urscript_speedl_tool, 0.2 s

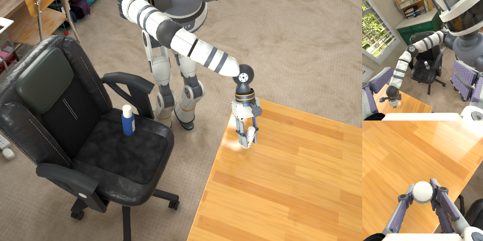R 269 894 582, 19 83 -53, -94 0 -33, 31. L 249 500 968, -86 46 -23, -6 35 93, 120. Camera 1687, 3 81 59, 100 -4 0

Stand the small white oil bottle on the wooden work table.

speedl(in_tool([-0.036, 0.001, 0.052, 0.00, 0.00, 0.00]), a=5) # right
rq_move(255) # right
speedl(in_tool([0.000, 0.000, 0.000, 0.00, 0.00, 0.00]), a=5) # left
rq_move(0) # left
